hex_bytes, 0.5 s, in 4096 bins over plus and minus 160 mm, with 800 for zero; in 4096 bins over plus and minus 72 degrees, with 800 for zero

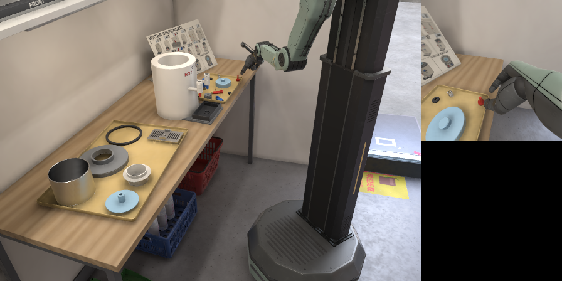R 158 810 1934, -51 83 23, 42 1 91, 10, tips 19 36 149, 21 77 150, 8 53 89, -13 49 79. Base. Camera 1683, -2 55 83, 100 4 0

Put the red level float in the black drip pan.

7ED7FD81F800800800E87800800800800800800800800800800800800800800800
